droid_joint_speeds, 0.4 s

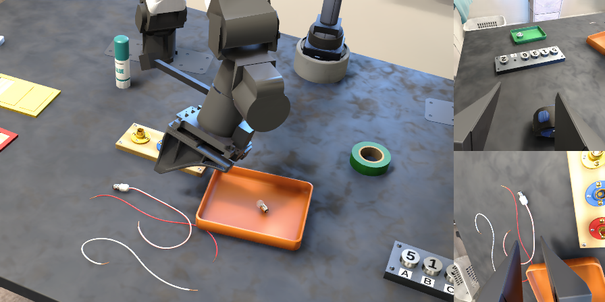R joints 35 25 92 59 113 -43, 411 -169 65, 28 -28 -92, -93 17 -33, 30. L joints -54 -28 164 20 27 105, 297 334 105, 83 -37 -42, -48 -86 -19, 75. Camera 1079 53 705, -74 -15 -66, -25 97 6

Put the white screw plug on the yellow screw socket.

[-0.15, 0.35, -0.09, 0.35, 0.37, -0.81, 0.60, 0.00, 0.00, 0.00, 0.00, 0.00, 0.00, 0.00]
